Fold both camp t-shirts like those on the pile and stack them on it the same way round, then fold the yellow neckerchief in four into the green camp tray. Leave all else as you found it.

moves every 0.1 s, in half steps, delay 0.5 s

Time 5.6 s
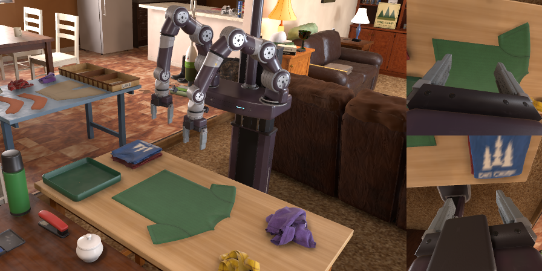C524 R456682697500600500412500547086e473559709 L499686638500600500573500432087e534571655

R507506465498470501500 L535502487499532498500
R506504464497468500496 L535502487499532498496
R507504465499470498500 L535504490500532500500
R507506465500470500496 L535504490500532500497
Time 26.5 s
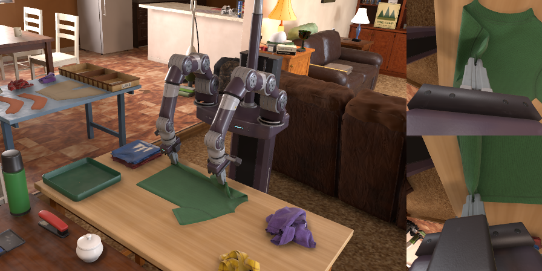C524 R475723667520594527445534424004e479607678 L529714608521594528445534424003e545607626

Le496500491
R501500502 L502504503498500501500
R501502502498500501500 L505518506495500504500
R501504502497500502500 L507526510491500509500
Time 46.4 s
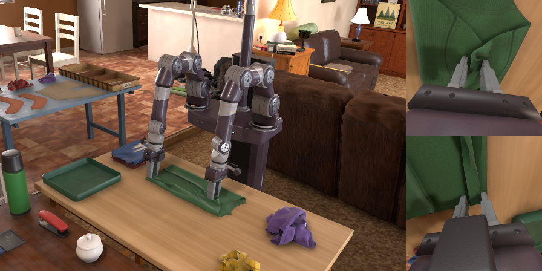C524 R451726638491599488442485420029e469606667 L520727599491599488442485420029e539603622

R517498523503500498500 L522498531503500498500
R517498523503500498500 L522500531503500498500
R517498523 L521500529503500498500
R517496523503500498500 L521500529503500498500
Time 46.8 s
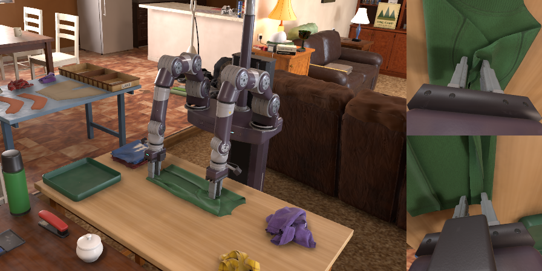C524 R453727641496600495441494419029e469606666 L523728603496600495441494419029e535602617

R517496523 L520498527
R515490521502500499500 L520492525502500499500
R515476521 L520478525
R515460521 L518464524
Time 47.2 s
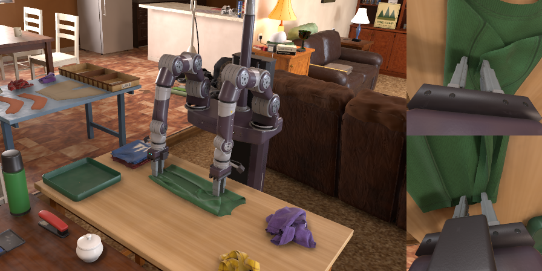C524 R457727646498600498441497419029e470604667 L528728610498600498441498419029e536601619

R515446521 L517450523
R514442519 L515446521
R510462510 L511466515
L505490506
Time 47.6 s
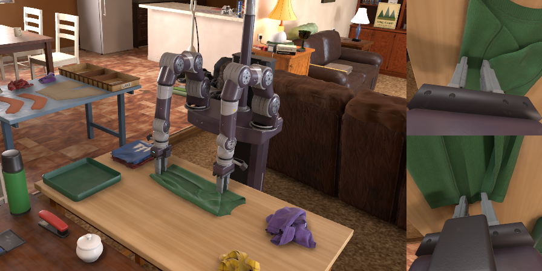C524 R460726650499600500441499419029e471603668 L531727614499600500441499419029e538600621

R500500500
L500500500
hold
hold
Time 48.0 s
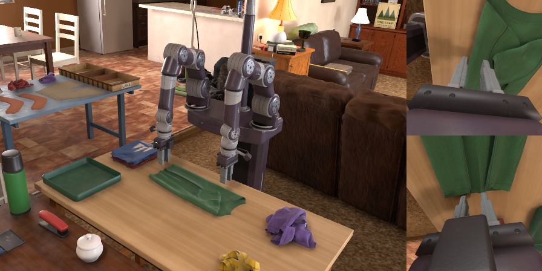C524 R463716655499600499441499419029e475593675 L535717619499600499441499419029e542590626

R505498506500514500500 L478494507500514500500
R507498510500528500503 L451492511499526498503
R507498510500530500500 L446494515499528498500
R507498510500526500500 L452494515500528500500
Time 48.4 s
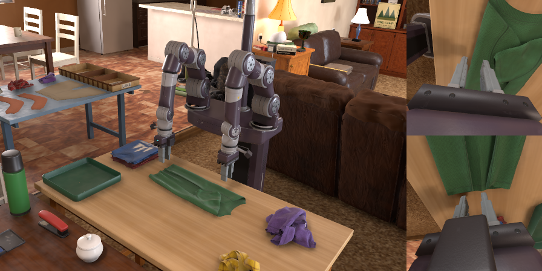C524 R463715655500600500441500419029e475592675 L535716619499600500441500419029e542589626

R507496510500526500500 L455496516501528502500
R509496509500530500500 L449496515501530502500
R509498509499532498500 L447496516501530502500
R509500509499532498500 L446496517501532502500
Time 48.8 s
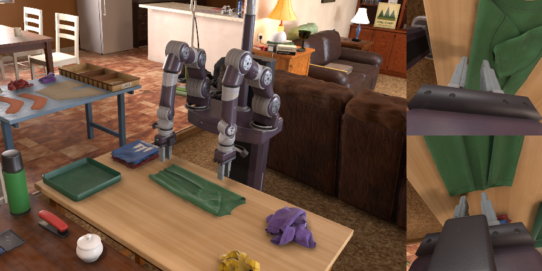C524 R464714656499600500433500426032e476592676 L530715620500600500433500426032e537588628

R507498510500532500503 L445496516501532502503
R509498509500532500500 L443496514500532500500
R509498509500530500500 L446498515500532500500
R509498509502530499500 L446498515501532502500
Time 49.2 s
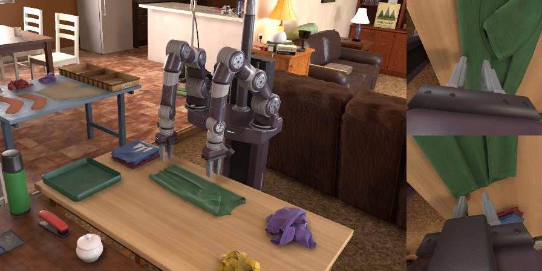C524 R466714658499600500417500444032e477591677 L517713623500600499417500444032e529588633

R509498509502532499500 L445498516501530502500
R508500507500532500500 L445498516500530500500
R508500507500532500500 L443500517500532500500
R510498507500532500500 L439500518500532503500
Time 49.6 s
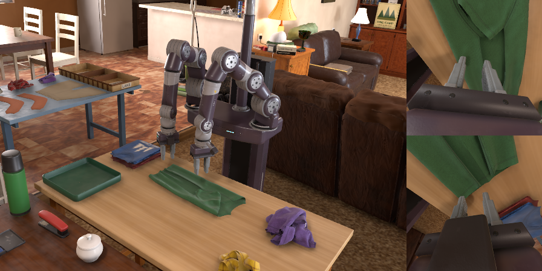C524 R467714659500600500407500464035e477591677 L506713626501600500407501463035e525589637

R510500507500532500500 L437502519500532503500
R510500507500532500500 L434502518501532502500
R509502506500532500500 L433504517501532502500
R511502505500530500500 L434506518501532502500
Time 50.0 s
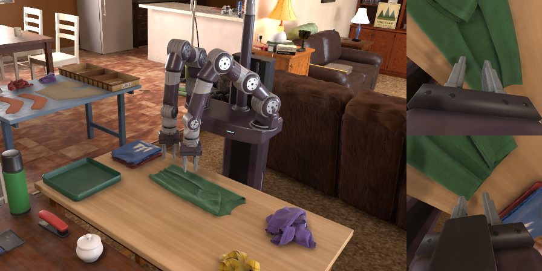C524 R468714661500600500401500487035e478590677 L494713629501600500401501487035e520592641

R512502506500530500500 L437506519498530501500
R509502506500532500500 L439506518498532501500
R509504506500532500500 L446508517501532502500
R509506506500532500500 L453510514501530502500
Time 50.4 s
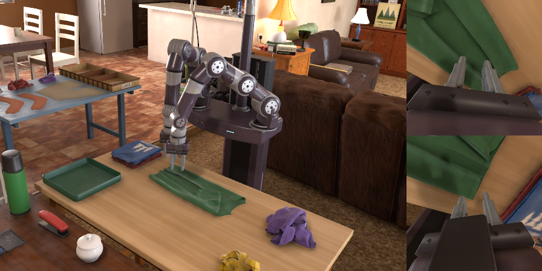C524 R470715663500600500401500515035e479590677 L477714633501600500401501515035e513599645

R508506504500532500500 L461510511500532503500
R506506501500532500500 L470512510500532503500
R506510501500526500500 L480516507501526502500
R504516502500518500500 L491520504501518502500
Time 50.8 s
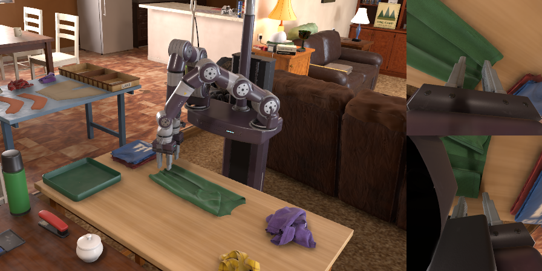C524 R472715663500600500407500536035e479590677 L465715636501600500407501536035e508605648

R503526500498510501500 L497528502498510501500
R503538500 L498540501498504501500
R501534502500500500500 L501534502
R501516502 L503516500
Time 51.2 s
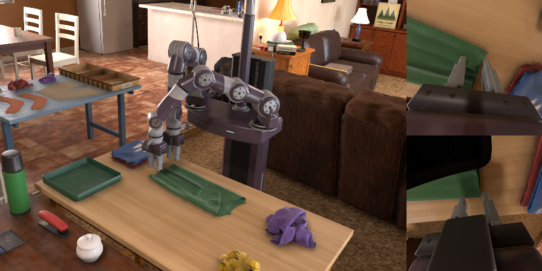C524 R473717664501600500418500558035e479592676 L455718639501600500418501557035e504613650

hold
hold
hold
hold
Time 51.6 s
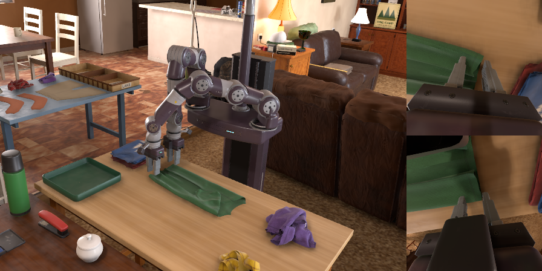C524 R473723664500600500424500565035e478598673 L453725640501600500424501564035e502619650

R502498499
R503498498
R503498498e496498488
Re495498486
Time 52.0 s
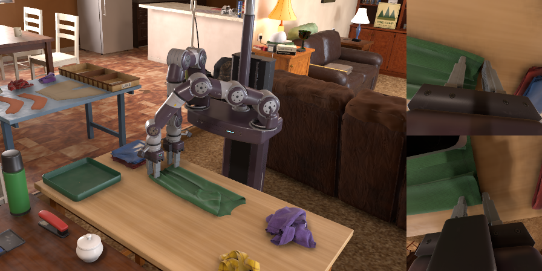C524 R473726664500600500424500565035e478600673 L454727640500600500423501564035e501620650

Re495498486 L502498499
R502498499e495498486 Le500502497
hold
hold
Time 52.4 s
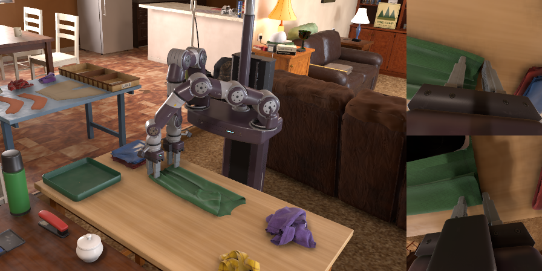C524 R473726664500600500424500565035e478600674 L454727640500600500423501564035e502620650

R507504500 L509500499
R510508500 L514504499501500502500
R512508499 L516506498
R510508497 L515506497
L512504499
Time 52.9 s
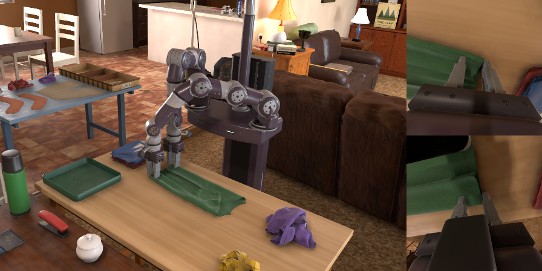C524 R473726664500600500424500565035e478600672 L453727639500600500423501564035e502620650

hold
R503498500500500503500
hold
hold
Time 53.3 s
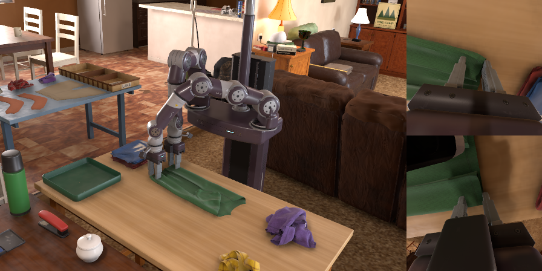C524 R475727664500600500424500565035e479601673 L455728639500600500423500564035e502620649

hold
hold
R503500500 L503500500
R502502499 L503502500
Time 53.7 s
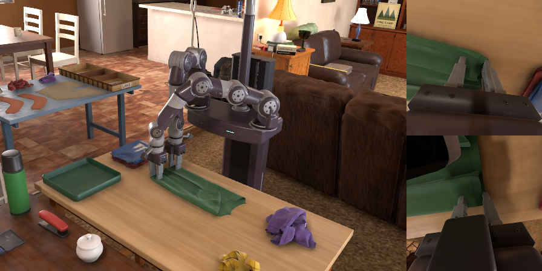C524 R475728663500600500424500565035e480602671 L457729639500600500423500564035e502619649

R502504499 L502504499
L501504502
R501502502 L501504502
R501502502 L503504500
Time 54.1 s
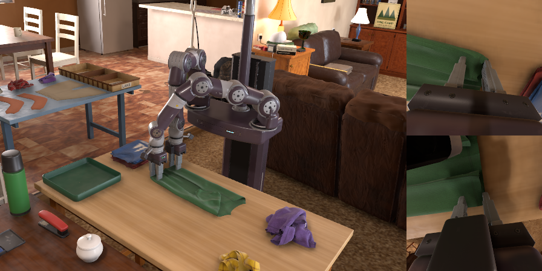C524 R475728663500600500424500565035e479602670 L457729639500600500423500564035e502619649

hold
R503502500500500500494 L503502500500500500493
L503504500
R501502502
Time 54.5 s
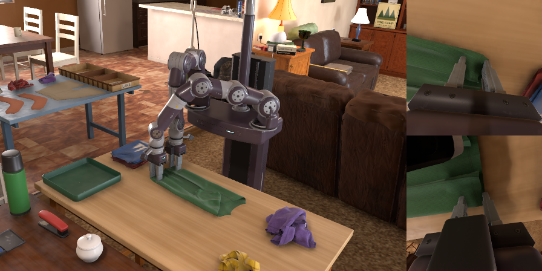C524 R475729663499600500424500565035e479603669 L457730639500600500423500564035e502620649

hold
R501502502502500499493 L503504500500500500494
hold
R503504500500500500494 L503502500500500500494
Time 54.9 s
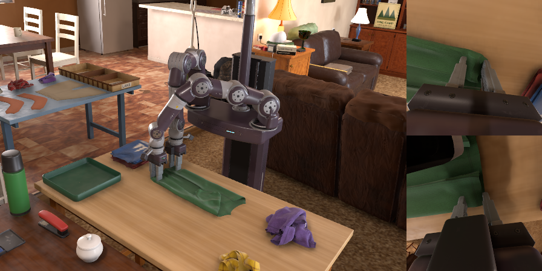C524 R475729663499600500424500565030e479603670 L457730639500600500423500564028e502620649

hold
R501502502500500500494 L503504500500500500493
hold
R503502500500500500496 L503504500500500500496
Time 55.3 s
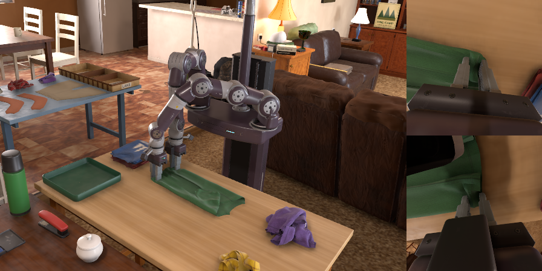C524 R475729663500600500424500565022e479603670 L457730639499600500423499564023e502621649

hold
hold
L503502500
hold
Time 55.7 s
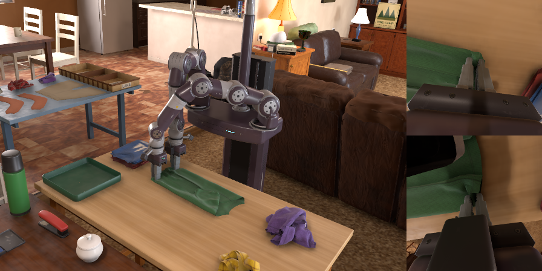C524 R475729663500600500424500565011e479603670 L456730639499600500423499564011e502620649

L503504500
hold
hold
hold
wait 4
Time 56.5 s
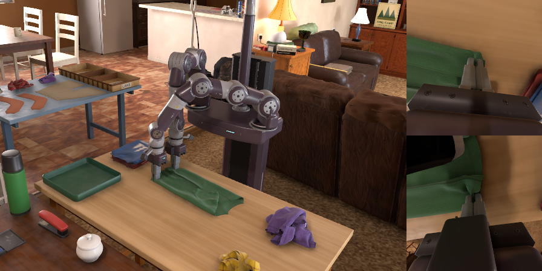C524 R476729663500600500424500565006e479603670 L456730639499600500423499564005e502620649

hold
L503502500
hold
L503504500
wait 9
R501504502
hold
R501502502
hold
hold
R503502500
hold
hold
hold
R501504502
hold
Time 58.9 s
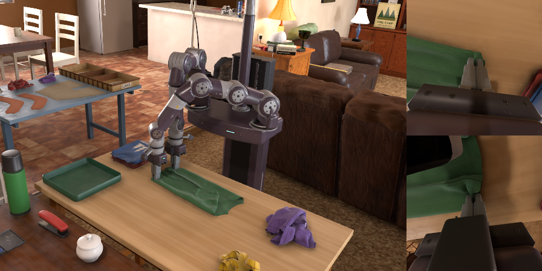C524 R475729663500600500424500565006e479603671 L456730639499600500423499564005e502620649

hold
R503502500
hold
hold
hold
R501504502
hold
R501502502
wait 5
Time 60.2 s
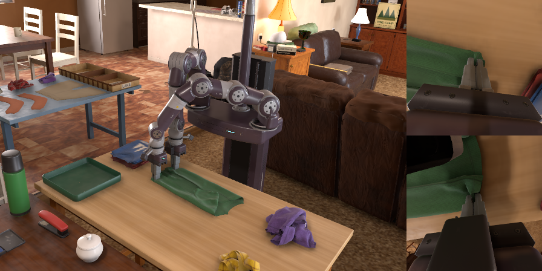C524 R475729663500600500424500565006e479603670 L456730639499600500423499564005e502620649

R503504500
hold
hold
hold
R501502502
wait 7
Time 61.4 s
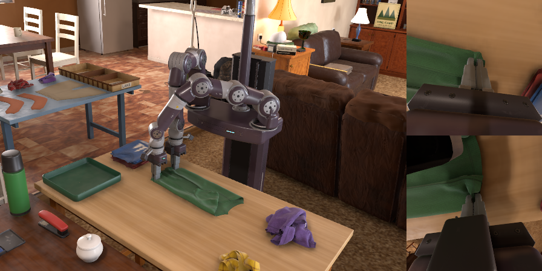C524 R475729663500600500424500565006e479603671 L456730639499600500423499564005e502620649

R503492500 L504492499
R504480499 L504480499
R506472498500500500495 L506472498499502498495
R508468497 L508468497
R506468495 L508466497
R508468494 L506466495
R510466493 L510466493
R511464492 L511464492
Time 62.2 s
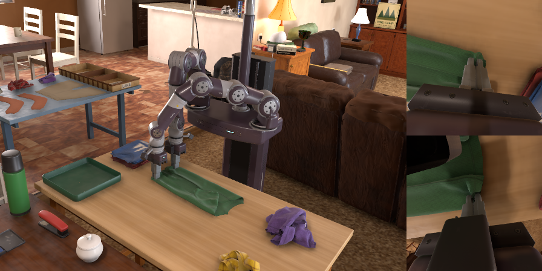C524 R476726663500600500424500565005e480599671 L457728639500600500423500564005e503617649

R515464489 L515462489
R518464487 L516462488
R519462486e516466488 L518460487e528482494
R518464487e507480492 L518462487e528486497
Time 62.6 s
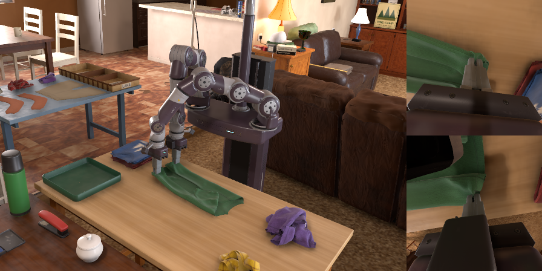C524 R477720662500600499424500565003e481594671 L458722638500600500424500565003e504613649

R512480493e514484505 L514476492e519494499
R506492498e506496505
Re501500502
hold
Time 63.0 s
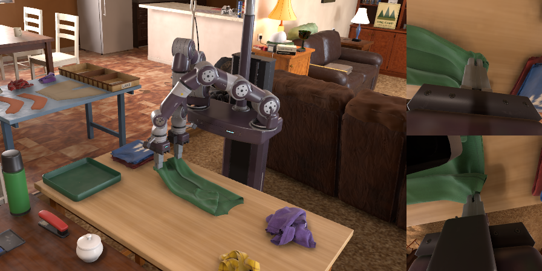C524 R479712660500600499424501565003e484587671 L460714636500600500424500565003e508606648

hold
R503498500
hold
hold
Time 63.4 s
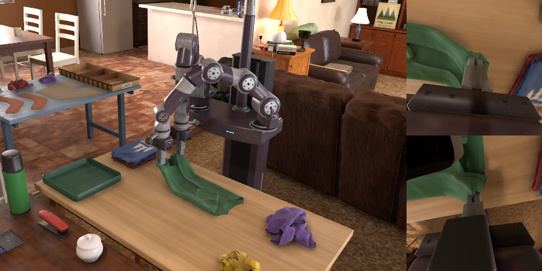C524 R482707658500600500424500565003e486582671 L463709634500600500424500565003e512604647

B501506500
B502518499
B503530499
B504541499
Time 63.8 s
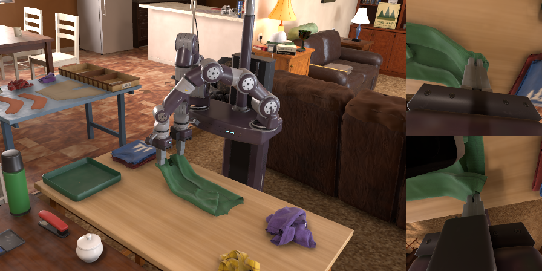C524 R482707658500600500424500565003e486582671 L463709634500600500424500565003e512604647

B505550499
B505557498
B506561498
B506563498
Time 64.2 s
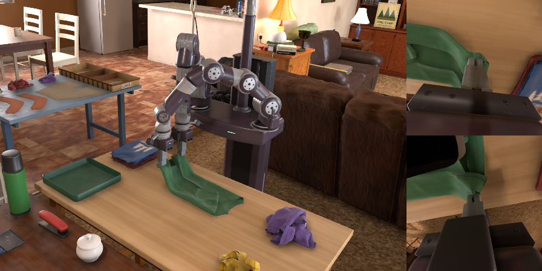C524 R485707656500600500424501565003e489582669 L465709631501600499424501565003e514604645

B506562499
B506558499
B505552498
B504544498
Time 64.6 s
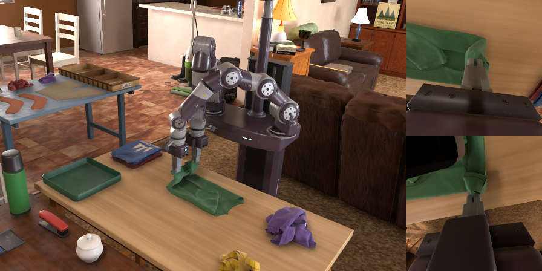C524 R505707638500600500424500565003e510582651 L486709614500600500424500565003e535604627

B504533499
B503522500
hold
hold
